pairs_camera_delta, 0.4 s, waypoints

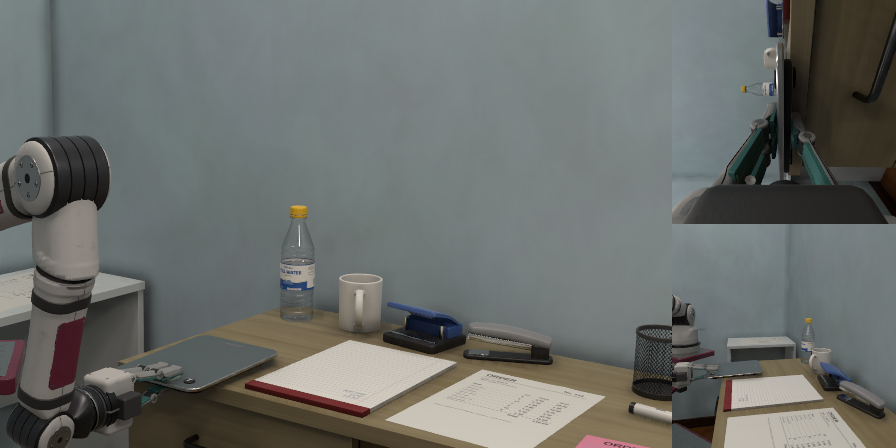R -263 238 1626, 55 -14 82, -2 98 19, 14. Camera 1291, 2 -98 -17

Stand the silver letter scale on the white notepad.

position x=+1 y=-11 z=-1 rotation rx=-0.7 ry=-0.2 rz=+0.9 grip=-14
